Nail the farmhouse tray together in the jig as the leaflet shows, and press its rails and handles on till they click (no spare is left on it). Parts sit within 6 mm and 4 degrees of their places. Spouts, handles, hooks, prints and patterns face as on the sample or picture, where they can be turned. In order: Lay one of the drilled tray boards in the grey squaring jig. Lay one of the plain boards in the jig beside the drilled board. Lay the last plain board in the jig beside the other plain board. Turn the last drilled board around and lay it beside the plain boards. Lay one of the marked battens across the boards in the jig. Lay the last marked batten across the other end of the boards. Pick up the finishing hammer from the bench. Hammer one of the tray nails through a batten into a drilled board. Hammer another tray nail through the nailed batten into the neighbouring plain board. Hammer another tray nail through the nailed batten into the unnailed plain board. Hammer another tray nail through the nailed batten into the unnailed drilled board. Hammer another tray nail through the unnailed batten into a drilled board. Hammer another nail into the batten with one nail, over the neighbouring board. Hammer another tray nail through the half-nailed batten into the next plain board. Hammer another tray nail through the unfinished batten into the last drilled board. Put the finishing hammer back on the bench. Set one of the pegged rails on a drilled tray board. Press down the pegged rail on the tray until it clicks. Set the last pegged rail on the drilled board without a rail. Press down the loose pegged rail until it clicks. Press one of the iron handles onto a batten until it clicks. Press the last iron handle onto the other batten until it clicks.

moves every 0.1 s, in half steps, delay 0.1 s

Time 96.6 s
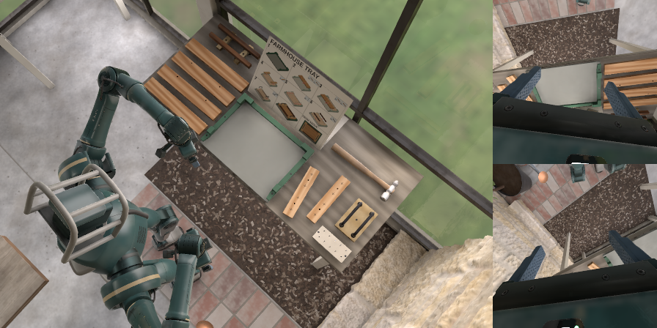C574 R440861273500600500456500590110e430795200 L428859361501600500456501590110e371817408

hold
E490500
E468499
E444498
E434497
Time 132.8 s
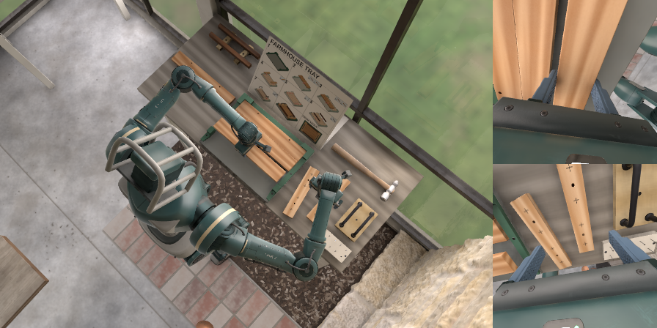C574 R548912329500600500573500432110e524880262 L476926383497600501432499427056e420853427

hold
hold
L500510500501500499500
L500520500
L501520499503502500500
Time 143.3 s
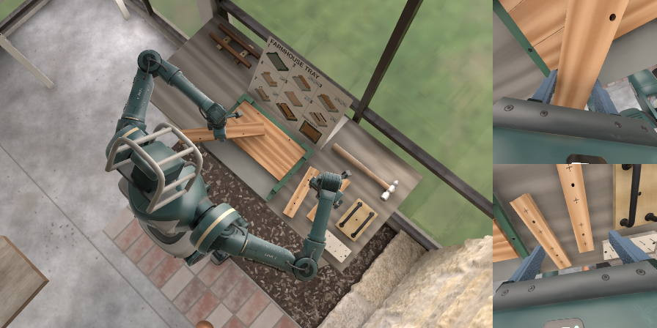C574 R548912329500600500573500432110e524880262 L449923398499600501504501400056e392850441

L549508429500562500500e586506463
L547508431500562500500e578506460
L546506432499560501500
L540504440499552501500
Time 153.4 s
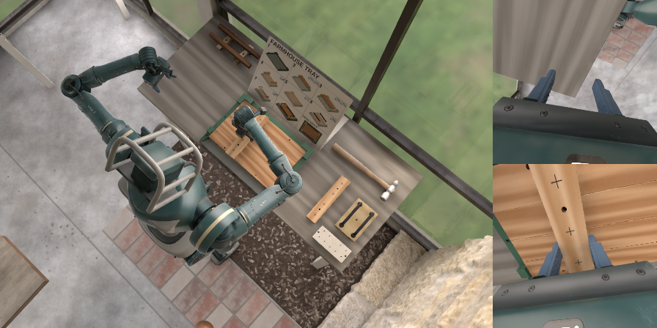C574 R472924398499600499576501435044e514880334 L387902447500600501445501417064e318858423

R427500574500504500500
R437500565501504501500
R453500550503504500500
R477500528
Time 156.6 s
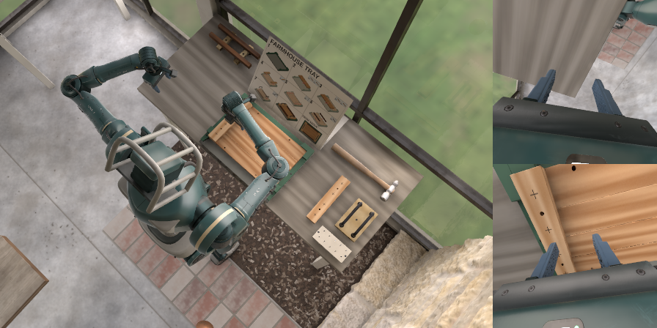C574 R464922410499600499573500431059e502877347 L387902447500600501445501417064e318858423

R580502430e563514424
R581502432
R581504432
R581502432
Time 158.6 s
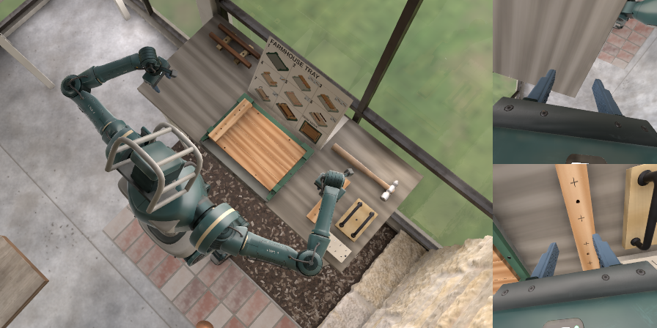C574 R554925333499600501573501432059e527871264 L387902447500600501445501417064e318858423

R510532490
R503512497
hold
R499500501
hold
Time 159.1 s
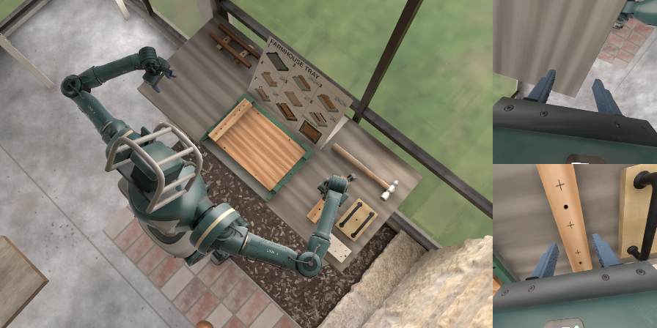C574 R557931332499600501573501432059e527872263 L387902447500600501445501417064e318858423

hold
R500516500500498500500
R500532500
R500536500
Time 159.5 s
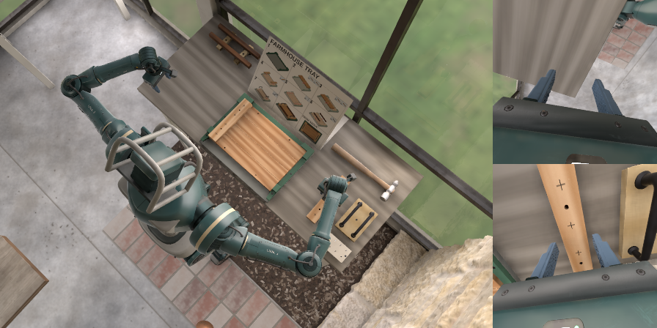C574 R556932332500600501574501432059e527872263 L387902447500600501445501417064e318858423

R499532501
R499520501
hold
hold
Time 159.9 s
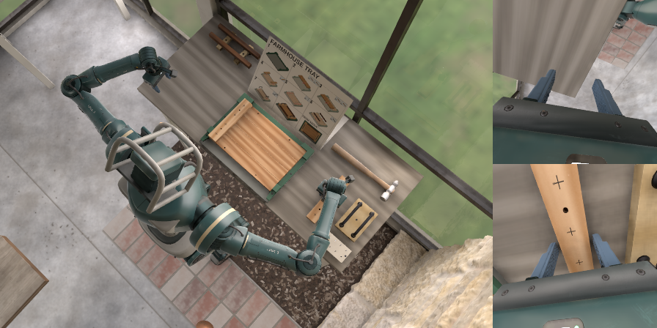C574 R556939332499600501574501432059e527874264 L387902447500600501445501417064e318858423

R500500500500500500460
R500500500500500500460
R500500500500500500460
R500500500500500500460
R500500500500500500490
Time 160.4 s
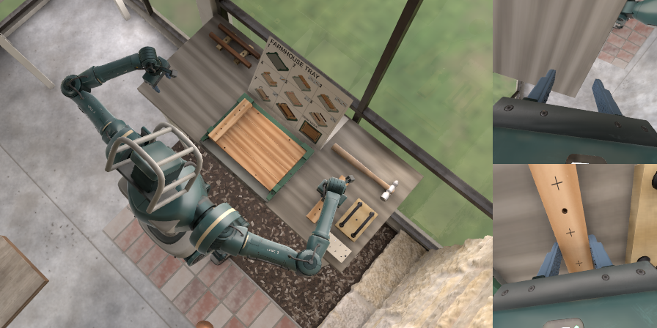C574 R556939332499600501574501432045e527875264 L387902447500600501445501417064e318858423

R500500500500500500490
R500500500500500500490
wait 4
R500468500
R499436501
R488420508
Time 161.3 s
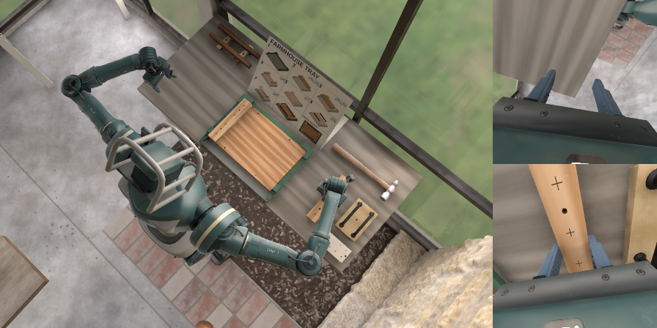C574 R556936332499600501574501433044e527874263 L387902447500600501445501417064e318858423

R474422519
R449452537
R426486553e509502530
R416504560500502500500e510506540
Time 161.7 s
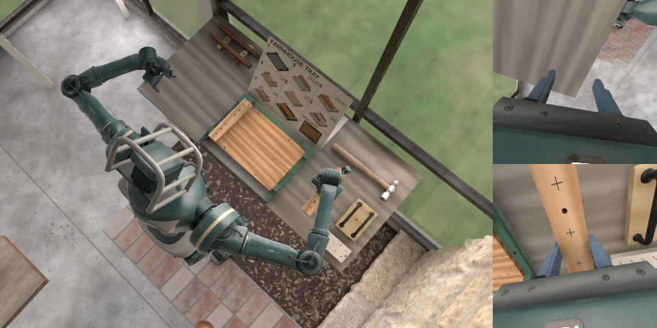C574 R548922338500600501574501433044e528871265 L387902447500600501445501417064e318858423

R418504561
R418504561
R416504560
R416504560
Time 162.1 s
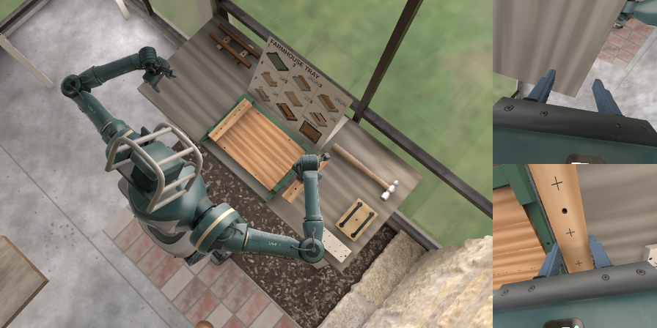C574 R530923351500600500573500432044e530873275 L387902447500600501445501417064e318858423

R420504559
R432504550
R448502538500502500500
R470500520
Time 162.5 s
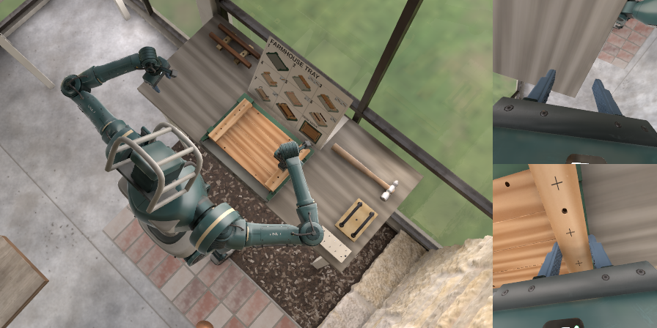C574 R514924362500600500573500432044e530877289 L387902447500600501445501417064e318858423

hold
hold
hold
hold
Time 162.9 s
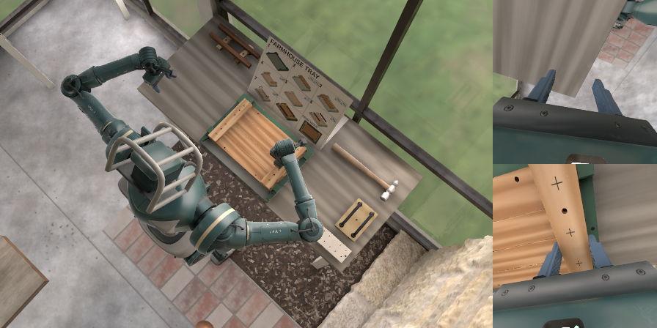C574 R511924364500600500573500431044e530878292 L387902447500600501445501417064e318858423

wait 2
R500514500
R501528501
R501532501501500501500
R501528501
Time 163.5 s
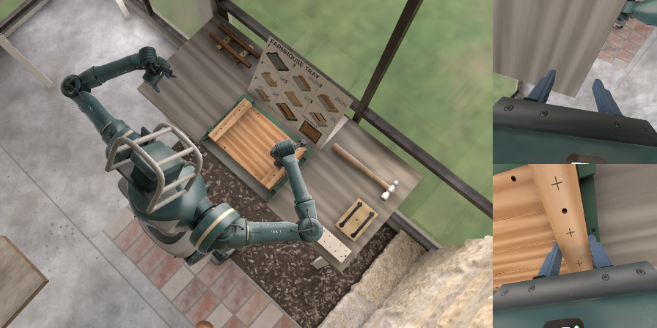C574 R511927364499600500573500431044e529879292 L387902447500600501445501417064e318858423

R506520500
R510512502
hold
hold
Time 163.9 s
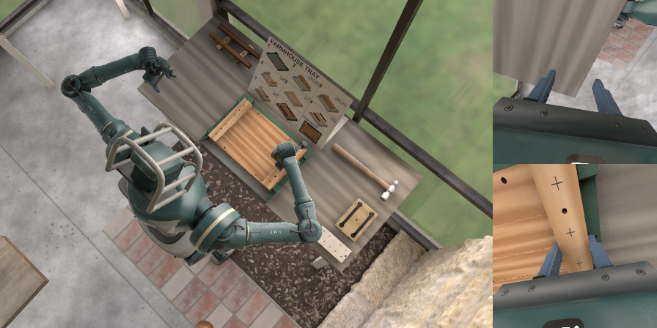C574 R512931364499600500573501431044e529881291 L387902447500600501445501417064e318858423

hold
R504502502500500500512
hold
hold
hold
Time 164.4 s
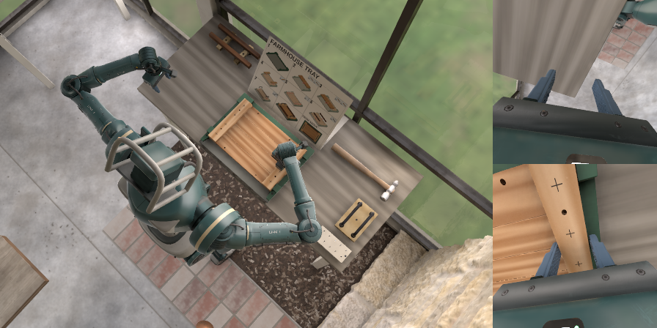C574 R513931364499600500573501431049e529881291 L387902447500600501445501417064e318858423

L500500500
hold
hold
R500472500
R500446500
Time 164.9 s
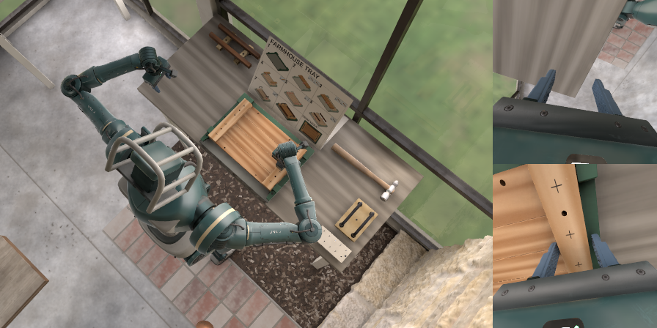C574 R513932365499600500573501431056e529881291 L387902447500600501445501417064e318858423

R500440500
R499450499
R500472500
hold
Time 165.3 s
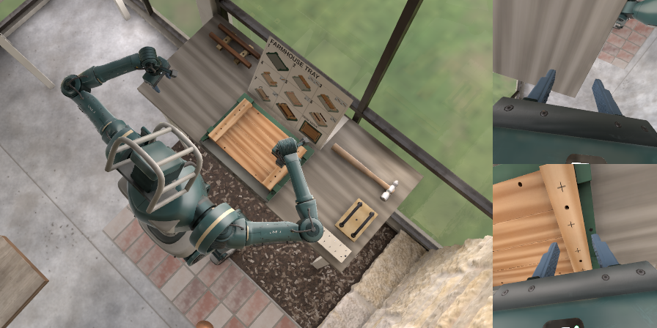C574 R513920364499600500573501431056e530877292 L387902447500600501445501417064e318858423

R500500500
hold
hold
B503496500
B509488500
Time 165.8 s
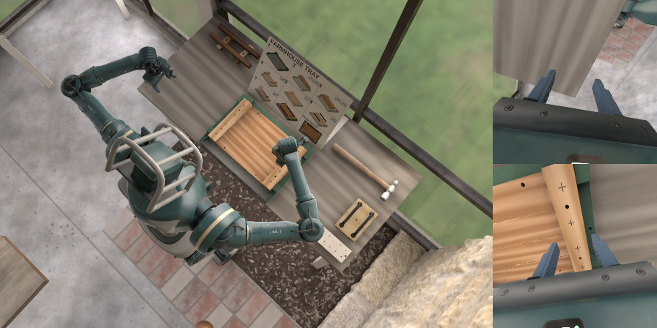C574 R513919364499600500573501431056e530876292 L387902447500600501445501417064e318858423

B516480500
B522474500
B525470500
B524470501
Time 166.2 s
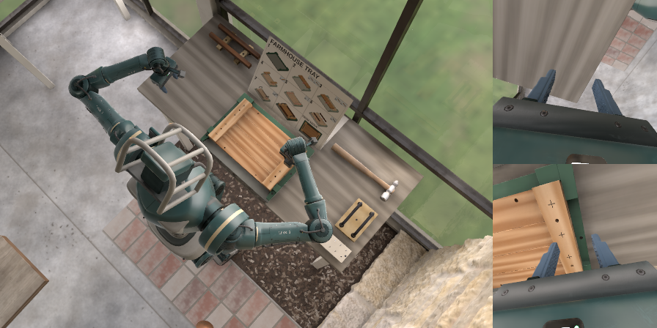C574 R520919364499600500573501431056e540876292 L395902447501600501445501417064e328858422

B522473501
B518478500
B512485500
B506493500
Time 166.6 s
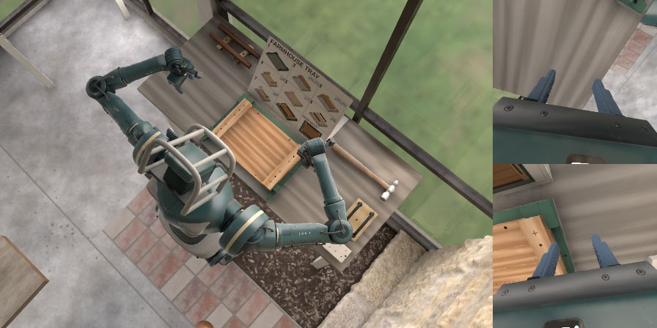C574 R538919363498600500573501431056e555876291 L413902445500600501445501417064e343858421

hold
hold
hold
hold
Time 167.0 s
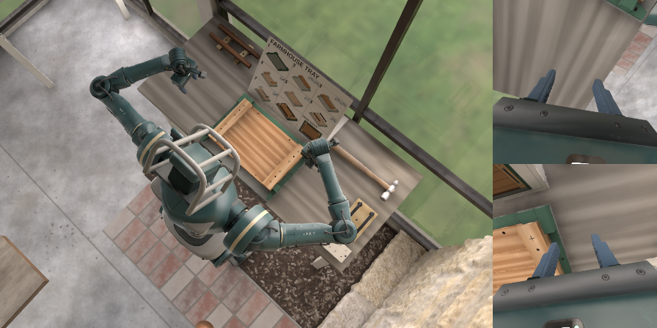C574 R540919363499600500573501431056e558876290 L415902445500600501445501417064e345858421

hold
hold
R527502497500518494490
R558504492500536489500
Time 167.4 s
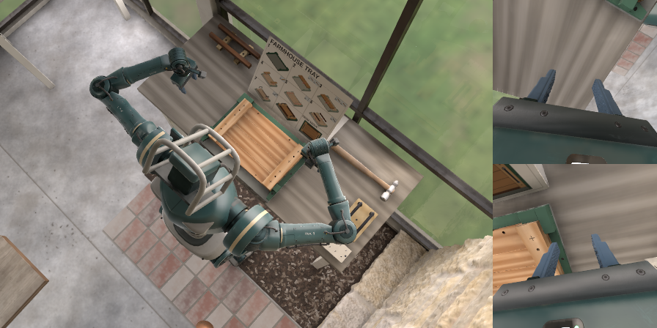C574 R541919363499600500572501430056e558876290 L415902445500600501445501417064e345858421

R578506490500548486500
R585508488502556484500
R591508486501560483500
R591508486501558483500
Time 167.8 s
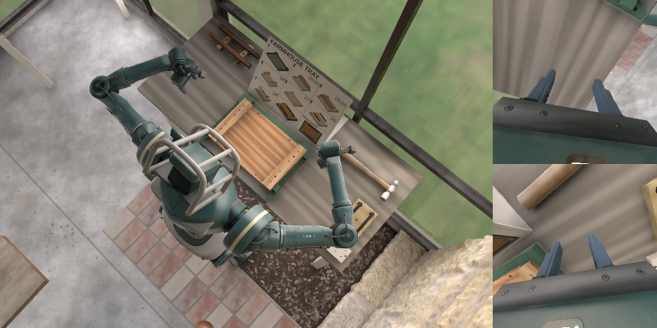C574 R556920361508600499545496411046e558876287 L415902445500600501445501417064e345858421

R591506486501558483500
R590506487501558483500
R590506487501558483500
R588508486501556483500
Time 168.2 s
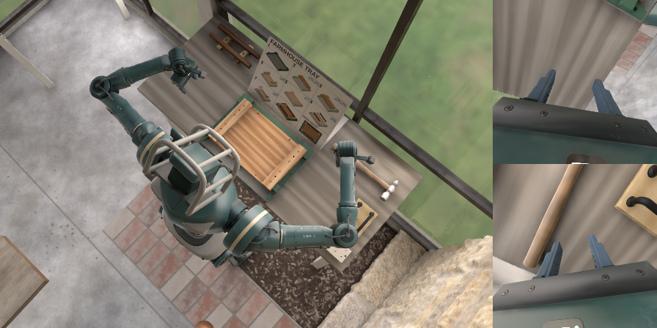C574 R578922357519598492495493400046e558875287 L415902445500600501445501417064e345858421

R590506484501558483500
R590506484502558482500
R588512483501556480500
R583520483501552483500
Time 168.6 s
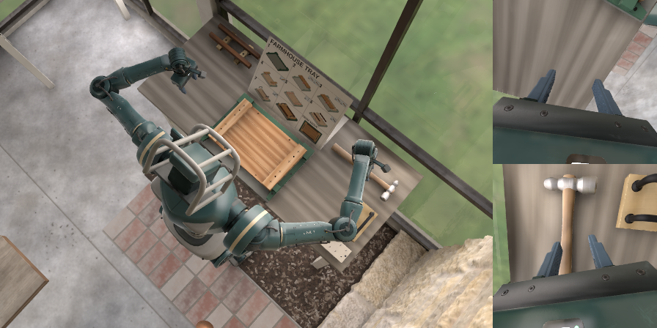C574 R598924354525595483452497412046e558875292 L415902445500600501445501417064e345858421

R563532482500536489500
R539540486500518494500
R517530492500506497500
R504510499
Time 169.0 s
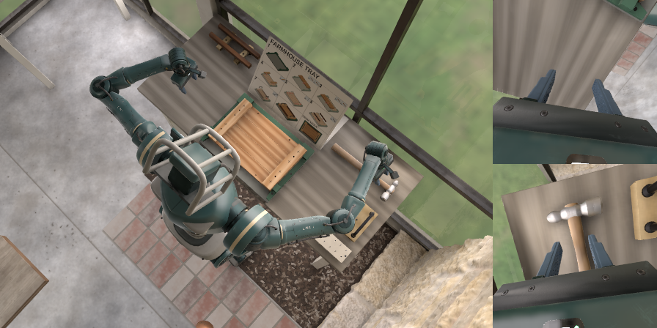C574 R610930350526594476433500426046e557877299 L415902445500600501445501417064e345858421

hold
hold
R500500500
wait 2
R494500497
R489500494
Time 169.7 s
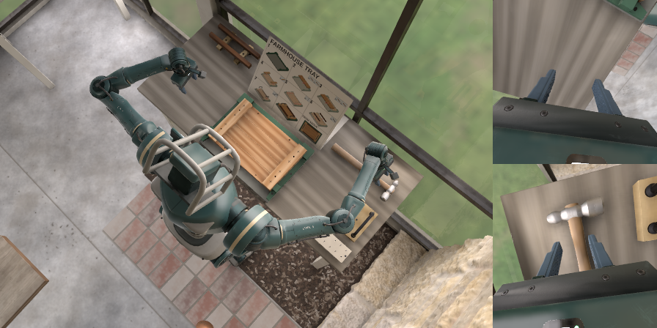C574 R610931350527593477433501426046e556877299 L415902445500600501445501417064e345858421

hold
hold
hold
R504516496
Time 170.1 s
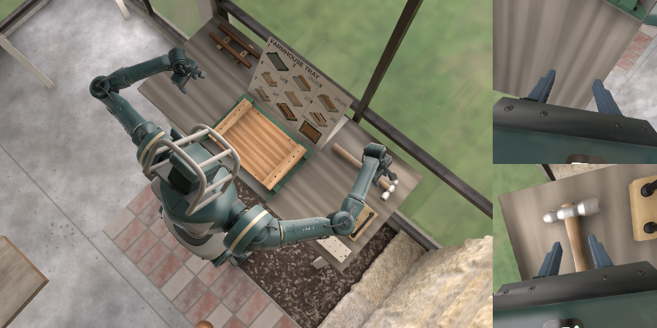C574 R609931349527593476433501426046e557877297 L415902445500600501445501417064e345858421

R509532492499500501500
R509538489
R509532492
R506518495
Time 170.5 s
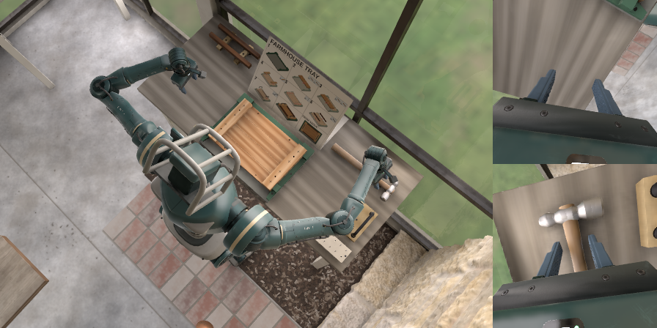C574 R611938348526593476433500426046e556879298 L415902445500600501445501417064e345858421

hold
hold
R500500500500500500460
R500500500500500500460
R500500500500500500460
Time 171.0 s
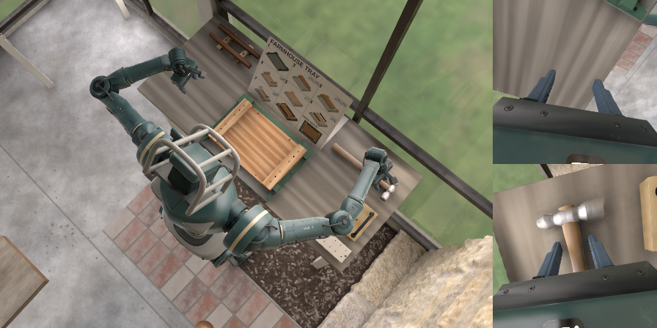C574 R611939347527593476433500426045e556880298 L415902445500600501445501417064e345858421

R500500500500500500464
hold
hold
hold
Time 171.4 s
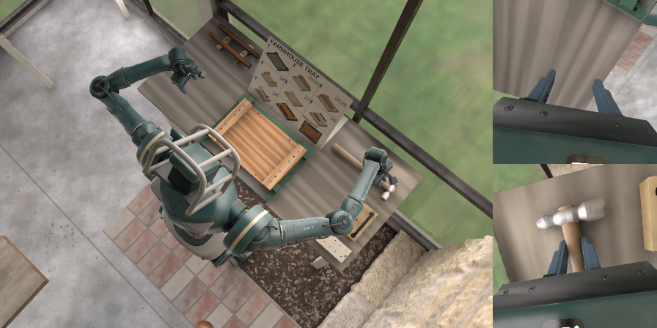C574 R611939347527593476433500426023e556880298 L415902445500600501445501417064e345858421

hold
R500476500
R497452497
R493428493
R485414484
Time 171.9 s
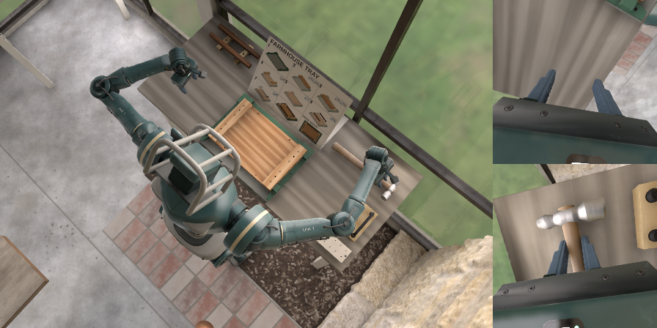C574 R611933347526593476433500426023e557878297 L415902445500600501445501417064e345858421

R477414478
R474422472
R477438475
R484454483
